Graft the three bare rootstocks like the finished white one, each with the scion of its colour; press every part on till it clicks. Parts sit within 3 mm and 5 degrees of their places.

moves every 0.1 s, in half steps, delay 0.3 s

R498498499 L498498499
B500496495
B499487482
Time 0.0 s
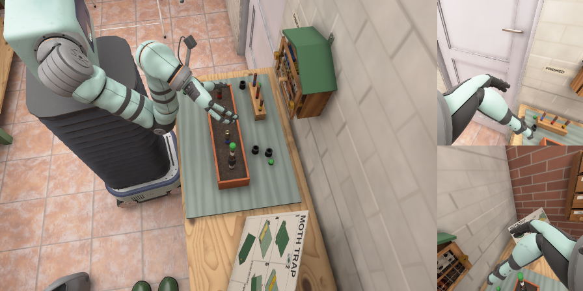C563 R507654358580557521524502403081t513490603i518589604m503590605e454702373 L477669478554562442429496430080t513510603i518411604m503411605e409660552

B498474466
B497463452
L502494479 B496454441
R499502484 B495450435
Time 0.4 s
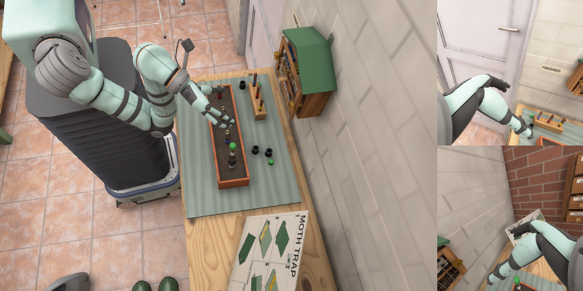C563 R505653352580557518521501402081t513490603i518589604m503590605e453702369 L480669473552561440426496432080t513510603i518411604m503411605e412660549

B494449434
B495453438
B496460447
B497469460
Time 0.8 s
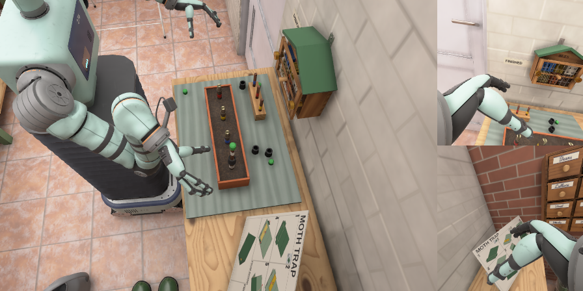C563 R492655306582557503502503400081t513490603i518589604m503590605e444702338 L490669430539562432415496447080t513510603i518411604m503411605e437660523

B498481475
hold
hold
hold
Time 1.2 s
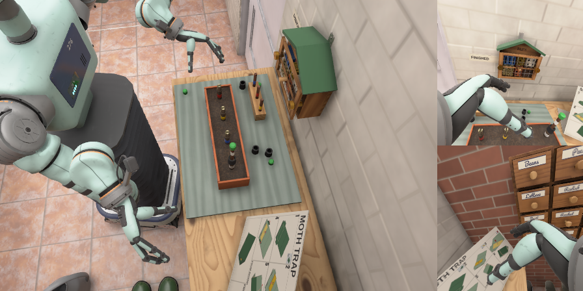C563 R475655276582557491488503401081t513490603i518589604m503590605e432702313 L491669398529562427408496460080t513510603i518411604m503411605e453660496

hold
hold
hold
hold
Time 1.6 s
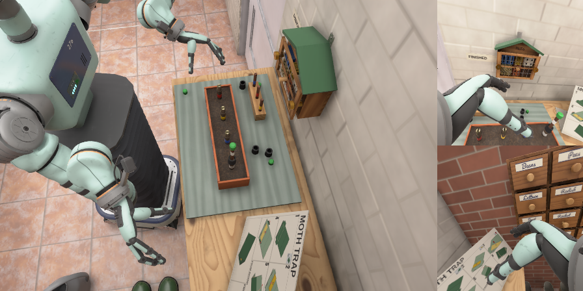C563 R474654277582557490487502401081t513490603i518589604m503590605e431702310 L491669400529561426408496461080t513510603i518411604m503411605e454660493

hold
hold
hold
R499502502 L497502501e500516496
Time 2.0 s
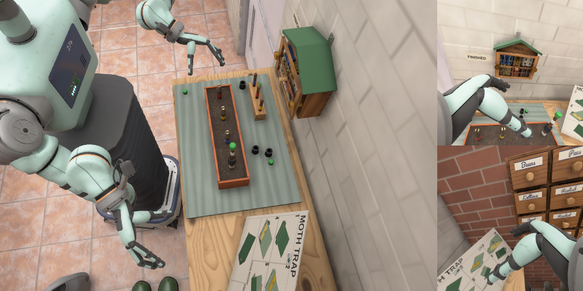C563 R474654275582557491487502401081t513490603i518589604m503590605e430702310 L491669398529562427408496461080t513510603i518411604m503411605e455660493

R498514499e489516468 L498514499e501536494
R499530497502500501500e484528450 L498528499e503554495
R504546497501500503500e490542466 L499540497e503568493
R508562497500500504500e486552482 L499548497500500500500e503580490
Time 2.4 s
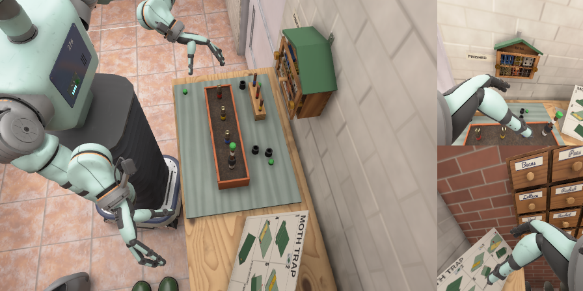C563 R474655276582557490487502401081t513490603i518589604m503590605e430702309 L491670399529561426408496461080t513510603i518411604m503411605e455662492

R509564500500500504500e486556489 L499548497e497612474
R508556502501500503500e495550496 L496540494500502500500e483668434
R506550501501498503500e506546501 L498540499e470680414
R505554498500498504500e504548500 L505552504501498503500e472638438
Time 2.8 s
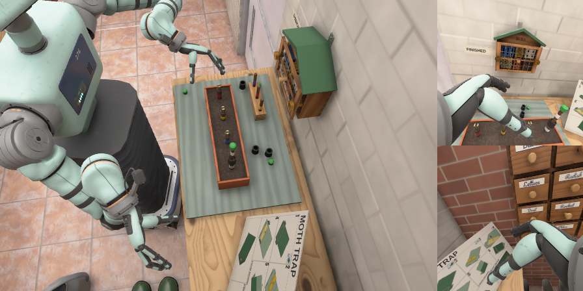C563 R476668275580559490486502401081t513490603i518589604m503590605e426712301 L491680398528562427408496461080t513510603i518411604m503411605e455676491

R507554499500500504500e504548500 L507556503500496504500e489586472
R507550499500500504500e508546502 L505552503500498504500e500560491
R508552502500500504500e506546501 L506552501500500504500e504552497
R508556502502500505500e501548498 L507556499500500504500e503552499
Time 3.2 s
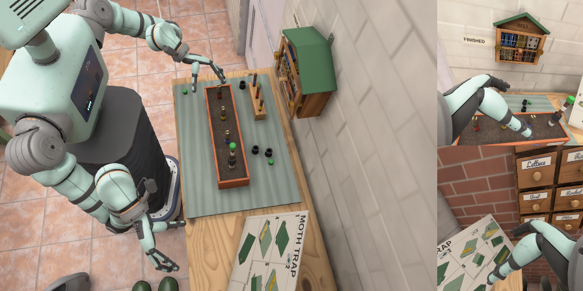C563 R478681275578562491487502401081t513490603i518589604m503590605e425723301 L492692398527563427408494461080t513510603i518411604m503411605e450710477

R507556499502500505500e502548496 L506558501500500504500e502550501
R507550499500500504500e510546503 L504552500500500504500e509548500
R504536500e531542515 L503538499e521542494
R502516501e523524511 L500516500e516524494
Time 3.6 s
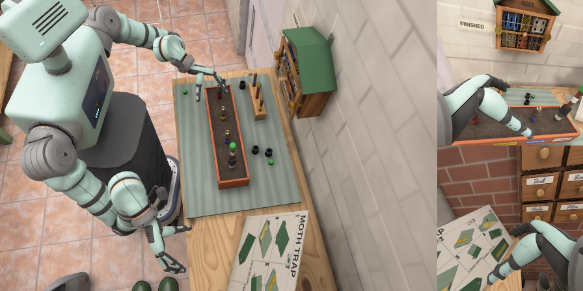C563 R480694275576565492487502401081t513490603i518589604m503590605e426734301 L494705398525564427409491461080t513510603i518411604m503411605e450723476

Re505506503
L496496500500500500500
R493498501
hold
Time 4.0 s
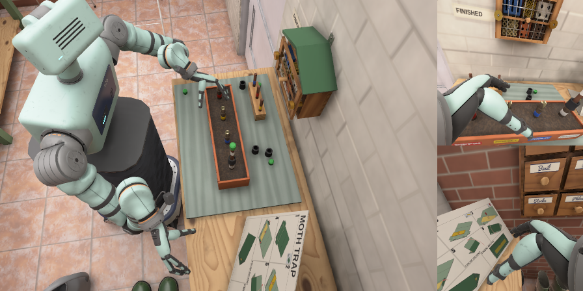C563 R482701275575566492487502401081t513490603i518589604m503590605e431743303 L495712398524564427409489461080t513510603i518411604m503411605e453731475

hold
hold
Li501500500
Lm501500500
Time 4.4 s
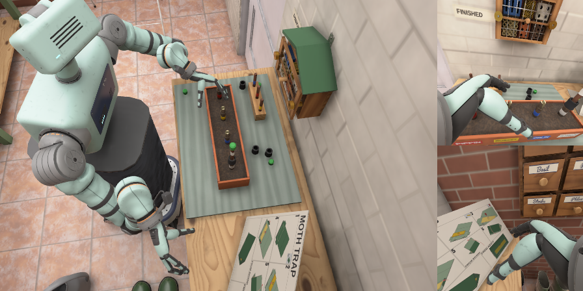C563 R481701275575566492487502401081t513490603i518589604m503590605e430743303 L495712398524564427409489461080t513510603i518411604m503411605e453731475

Li502500500m502500500
hold
hold
hold
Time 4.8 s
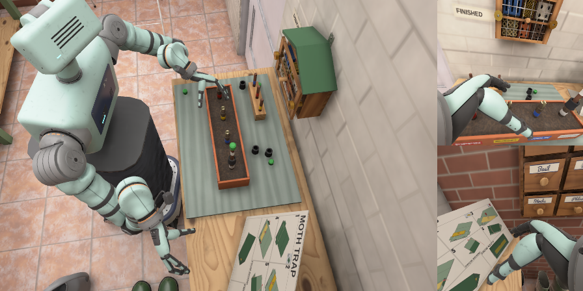C563 R481701275575566492487502401081t513490603i518589604m503590605e430743303 L495712398524564427409489461080t513510603i519411604m504411605e453731475

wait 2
L497496496500502500500
L494494484503510499500
L490490466506520496500e526476497
L486486446512532493500e541460498
L480484432516544490500e553446492
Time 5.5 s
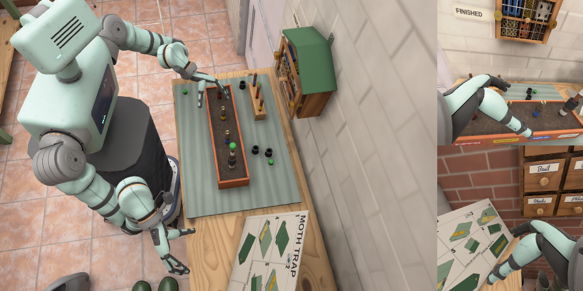C563 R481701275575566492487502401081t513490603i518589604m503590605e430743303 L495712398523564427409489461080t513510603i520411604m505411605e453731475

L471482422519554489500e561432489
L466482419524560487500e564414487
L462484424528564484500e563396484
L462486432528564483500e559382484
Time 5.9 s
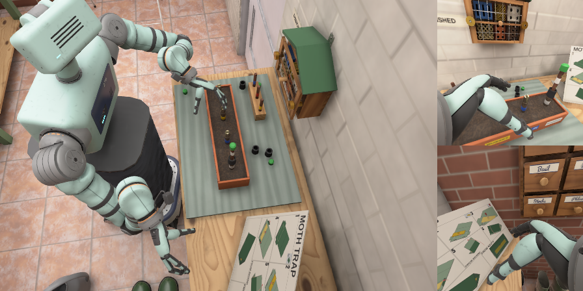C563 R481701275575566491487502401081t513490603i518589604m503590605e430743303 L492710386510570429402496483080t513510603i520411604m505411605e462723473

L472486444529562481500e550370484
L485482457530556479500e536360484
L497474470528550478500e520352485
L510464480522544477500e503352488
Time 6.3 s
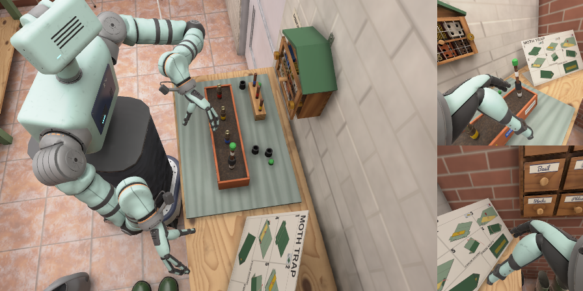C563 R481701275575566491487502401081t513490603i518589604m503590605e430743303 L483708370489583446405506529080t513510603i520411604m505411605e476701469

L523450489517536475500e488358492
L536436495510528474500e475364497
L540424500506522474500e463378498
Re504500500 L541416502501516474500e457394501
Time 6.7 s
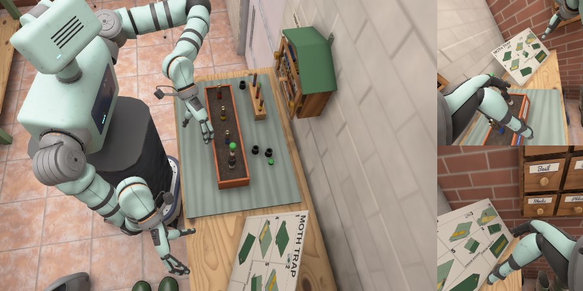C563 R481701275575566491487502401081t513490603i518589604m503590605e429742303 L483704363488594469424511565080t513510603i520411604m505411605e481669466

L540412504497512474500e454410502
L535412506493510474500e455426505
L528420507491506478500e460442505
L521434508494504481500e467458504
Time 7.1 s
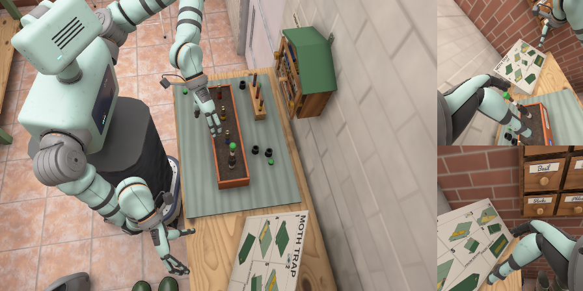C563 R481701275574566491487502401081t513490603i518589604m503590605e430743303 L492688362502597476440521578080t513510603i520411604m505411605e473641465

L513452506495502487500e479474503
L507474503e491490500
L502490501499500497500e499498497
L497498501e501500498
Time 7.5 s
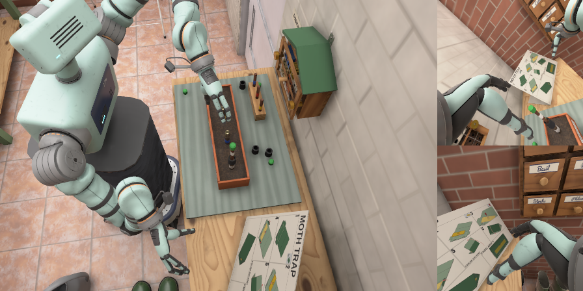C563 R481701275575566492487502401081t513490603i518589604m503590605e430743303 L499671363517594470450534579080t513510603i520411604m505411605e464628466

hold
hold
hold
hold
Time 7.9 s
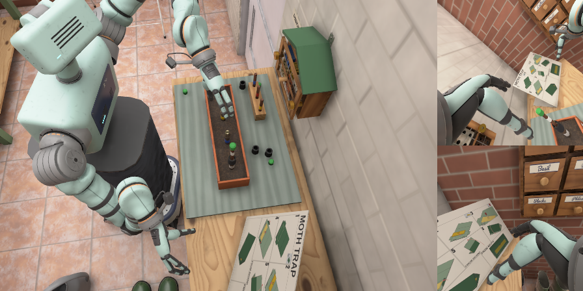C563 R481701275575566492487502401081t513490603i518589604m503590605e430743303 L501668363520593469451537579080t513510603i520411604m505411605e462626467

L497496501
L495496502
hold
hold
hold
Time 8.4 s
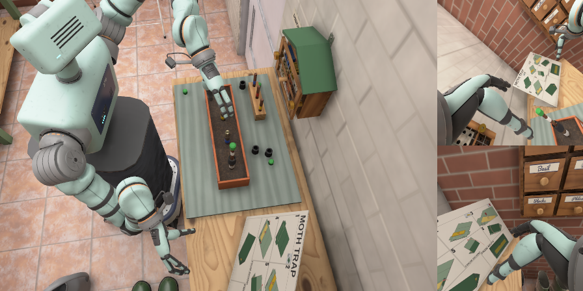C563 R481701275575566492487502401081t513490603i518589604m503590605e429743303 L501668364520593469451537579080t513510603i520411604m505411605e462626467

L505514503t500499500i500501500m500501500
L514536503t500498501i500503501m500503500
L527556504t500495501i500505501
L537570507t500495501i500505501
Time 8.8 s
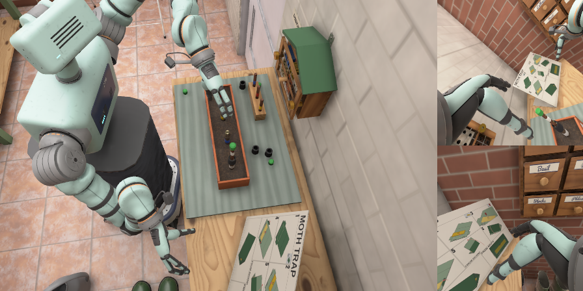C563 R481701275575566492487502401081t513490603i518589604m503590605e430742303 L500668364520593469451537579080t513510603i520411604m505411605e462625467

L545574508t500496501i500502500
L547574509t500488502i500505501m500506501
L548572510t500498500i500502500m500502500
L550570511t500497500i500504500m500505500
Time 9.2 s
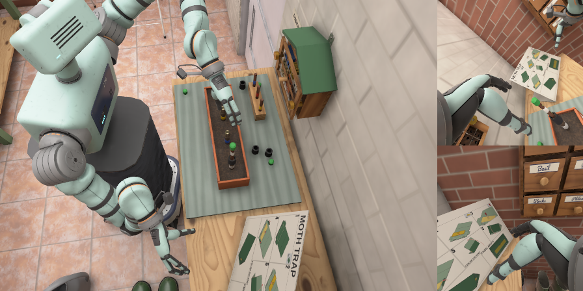C563 R481701275575566492487502401081t513490603i518589604m503590605e429742303 L508682364519593469451537579078t513505604i520417605m505413605e468632466

L549572508t500500499i500503500m500504500
L549572508t500498500i500503500m500504500
L548572510t500497500i500504500m500505500
L548572510t500497500m500504500
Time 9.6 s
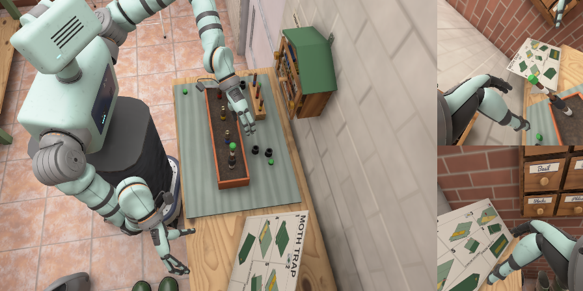C563 R481701275575566492487502401081t513490603i518589604m503590605e430743303 L519699366519593469451537579069t513501605i520420606m505417605e475645465

L548572510i500503500m500504500
L547574509t500497500i500503500m500505500
L543574508i500504500m500505500
L541574507t500495500m500505500
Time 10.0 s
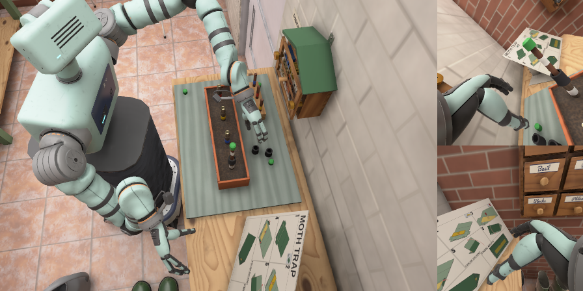C563 R481701275575566492487502401081t513490603i518589604m503590605e430743303 L531716368519593469451537579061t513497605i520424606m505423606e480656462

L539576508t500497500i500504500m500505500
L532576507i500504500m500505500
L520562505t500497500i500504500m500505500
L509544504i500504500
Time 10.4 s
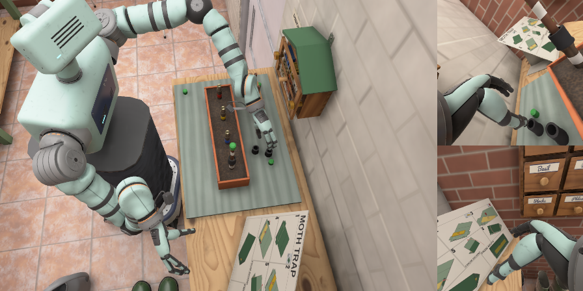C563 R481701275575566491487502401081t513490603i518589604m503590605e430743303 L541734369519593469451537579053t513494605i520428606m505428606e483664454

L501520503t500497500
Lt500497500
Lt500495499i500503499m500503499
Lt500486498i500508499m500507498
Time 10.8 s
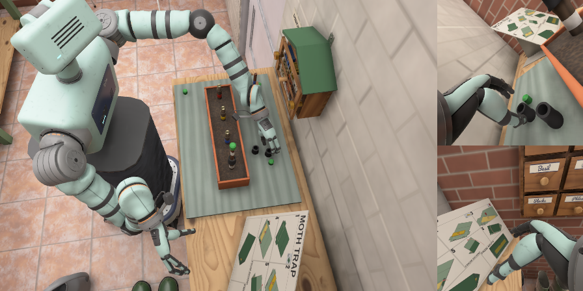C563 R481701275575566492487502401081t513490603i518589604m503590605e430743303 L545747370519593469451537579045t513491605i520433606m505434606e484673447

Lt500499500i501500500m500499500
hold
L497504501t500504501i500497501m500497501
L497516501i500499500
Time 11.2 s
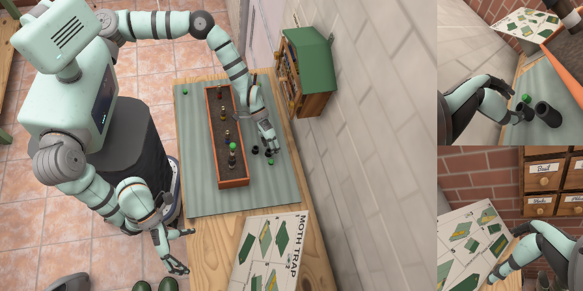C563 R481701275575566492487502401081t513490603i518589604m503590605e430743303 L545747370520593469451537579032t513483604i520438605m505438604e484673447

L496524503t500498500i500501500
L496524503t500493499i500504499m500503499
L495514502t500498500i500501500m500501500
L496504500t500494499i500503500m500503500
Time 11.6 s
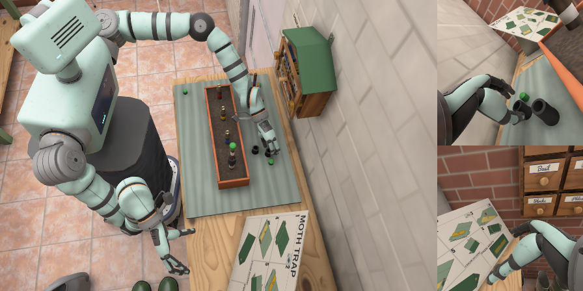C563 R481701275575566492487502401081t513490603i518589604m503590605e429743303 L545749370519593469451537579038t513486605i520435606m505435605e484675446

L497498501t500501500i500501500
Li500501500m500501500
Lt500497500i500505500m500504500
Lm500505500
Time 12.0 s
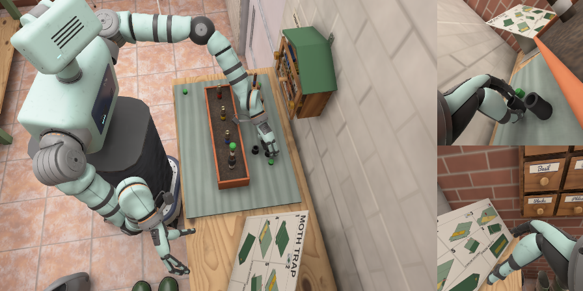C563 R481701275575566492487502401081t513490603i518589604m503590605e430743303 L545753370519593469451537579031t513481604i520438605m505437605e484679446

Li500505500
Lt500496500i500505500m500505500
Li500505500m500505500
Lt499501500i500503500m500505500
Lt500497499m500501499
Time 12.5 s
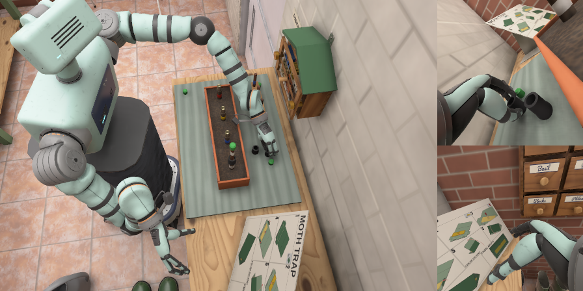C563 R481701275575566492487502401081t513490603i518589604m503590605e429743303 L545753370520593469451537579024t513479604i520443605m505442605e484679446

Lt500492498i499502499m500502499
Lt501488497i499504498m500502498
Lm500503498
L495486502i499505499m500505499
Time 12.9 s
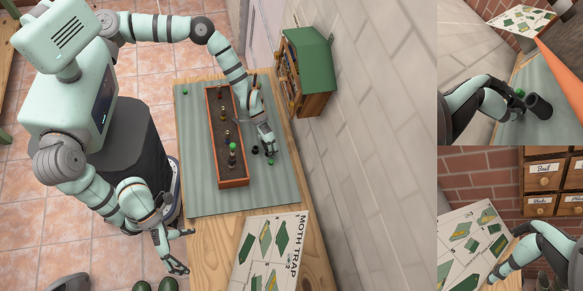C563 R481701275575566492487502401081t513490603i518589604m503590605e429743303 L545753370520593469451537579021t513479604i520445606m505445606e484679446

L495470502i499505499m500505499
L491446500502502501500
L481422502504506502500
L465412503505508503500
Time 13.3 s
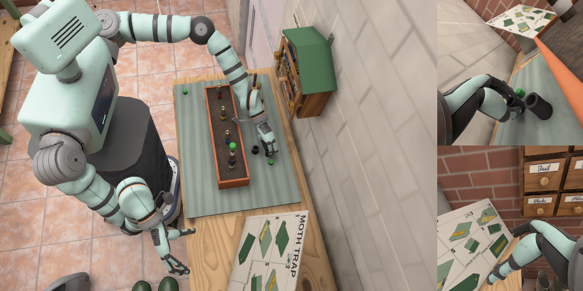C563 R481701275575566492487502401081t513490603i518589604m503590605e430743303 L545752370520593469451537579017t513476604i520446605m505445604e484678446

L447412503505508504500
L433418505505506504500
L423424507505506504500
L417430511503506504500
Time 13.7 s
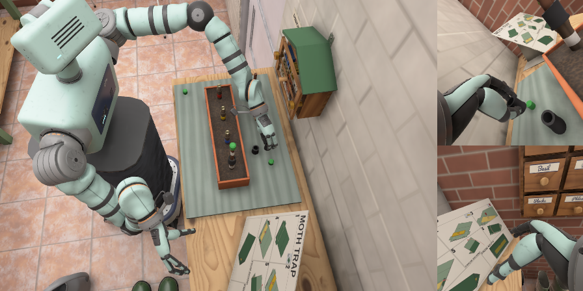C563 R481701275575566492487502401081t513490603i518589604m503590605e429743303 L542737370518594470453535582017t513476604i520447605m505446605e483662447

L413438515503506504500
L410454516503506504500
L410476512
L427494509502504501500
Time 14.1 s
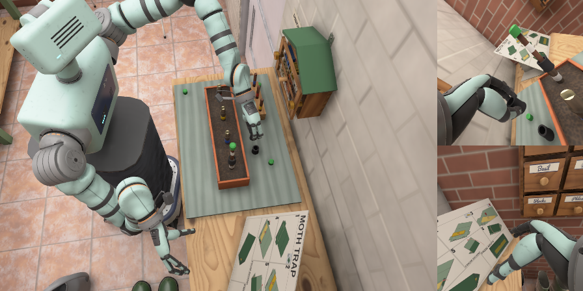C563 R481701275575566492487502401081t513490603i518589604m503590605e429743303 L526720372515595473456531584017t513476604i520447605m505446605e478648458

L454508504
L476512499
hold
hold
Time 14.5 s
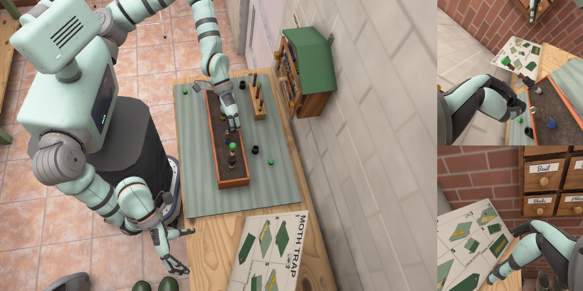C563 R481701275575566492487502401081t513490603i518589604m503590605e429743303 L509714375513596474459529586016t513476604i520447605m505446605e474649471

hold
L496510503
L495522502500500496500
L497524501
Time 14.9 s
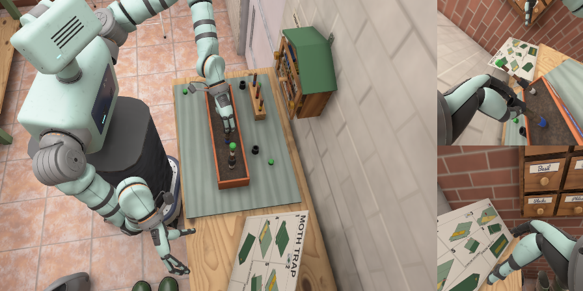C563 R481701275575566492487502401081t513490603i518589604m503590605e430743303 L506716375513596474459529586016t513476604i520447605m505446605e475651472

L497522501
L497520501
L498520499
L500516500
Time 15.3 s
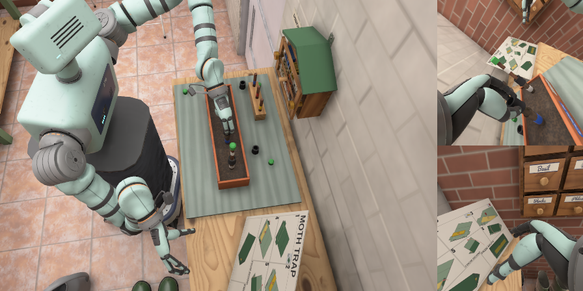C563 R481701275575566492487502401081t513490603i518589604m503590605e429743303 L506720375515595474460530586016t513475604i520447605m505446605e476657473

Lt499492498i500506498m500505498
hold
hold
L498486499
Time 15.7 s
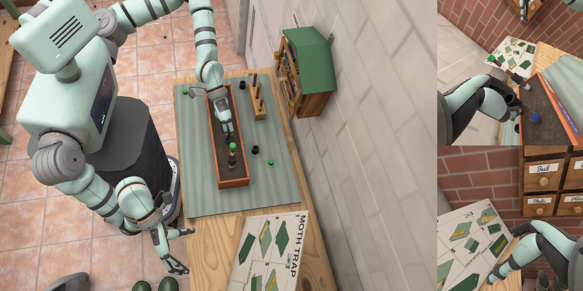C563 R481701275575566492487502401081t513490603i518589604m503590605e429742303 L506723375515595474460530586017t513475603i520446605m505445605e477660473

L498470499
L497460501
L497460501t501490498i499504500
L497474501e492470494
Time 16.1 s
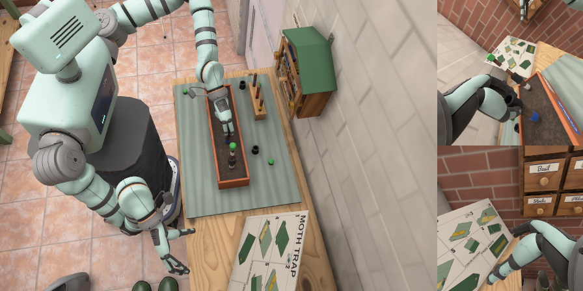C563 R481701275575566492487502401081t513490603i518589604m503590605e429743303 L506722375514595474460530586017t513476604i521446605m505445605e476659473

hold
hold
hold
L496502498505500512500
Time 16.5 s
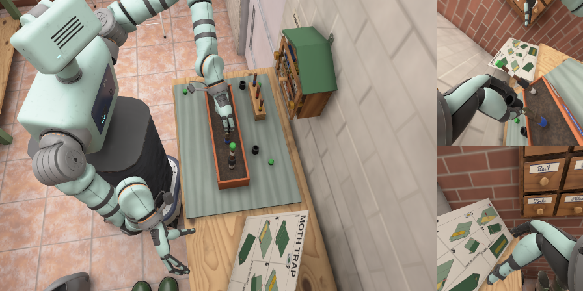C563 R481701275575566492487502401081t513490603i518589604m503590605e430743303 L506715375515595474460530586018t513476604i521447605m505446605e475652473

L495506493508502524500e490408420
L499504493509500527500e468362360
L505498498511498523500e449368331
L508494502512498521500e455422356
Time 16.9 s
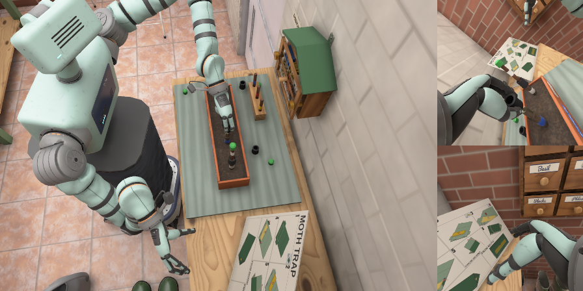C563 R481701275575566491487502401081t513490603i518589604m503590605e430743303 L506716375511596475459527587018t513476604i521447606m505446605e474648470

L505498504513500524500e480476413
L501512507509500518500e505508471
L499524506e520524505
L498528504i498505498m500504499
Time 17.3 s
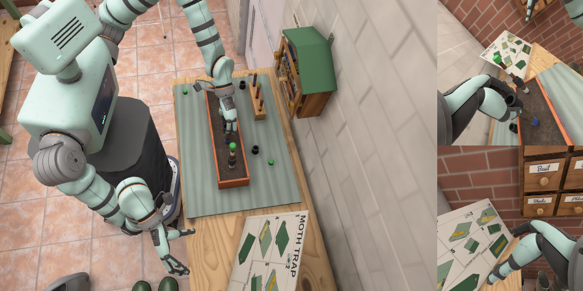C563 R481701274575566491487502401081t513490603i518589604m503590605e430743303 L506716374492598482455512588018t513476604i521447606m505446605e466624441

L497526501
L496522500
L496518503
L496510503
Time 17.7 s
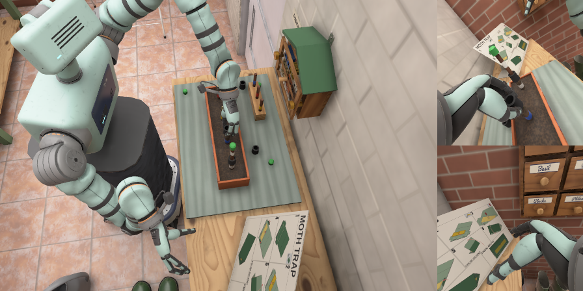C563 R481701275575566491487502401081t513490603i518589604m503590605e430743303 L507721375484598486454505589018t513476604i521447606m505445605e468628438

hold
hold
hold
L497498501t501495499i500503499m500503499
